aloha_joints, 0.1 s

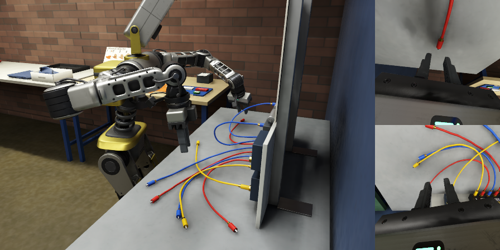R joints 71 101 -56 120 98 -94 21, 314 -431 206, 13 1 -99, 0 100 1, 29. L joints 87 47 -102 100 59 -91 120, 495 311 66, 22 45 -87, -90 44 1, 28. Torso joints 427. Base. Camera 446 -1173 569, -15 92 -37, 99 16 -1
[1.525, 0.826, -1.786, 1.737, 1.037, -1.587, 2.089, 0.26, 1.233, 1.759, -0.979, 2.097, 1.714, -1.634, 0.371, 0.26, 0.427, 0.000, 0.000, 0.000]

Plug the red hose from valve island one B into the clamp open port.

[1.488, 0.832, -1.796, 1.723, 1.004, -1.548, 2.093, 0.26, 1.233, 1.759, -0.979, 2.098, 1.713, -1.634, 0.371, 0.26, 0.427, 0.000, 0.000, 0.000]
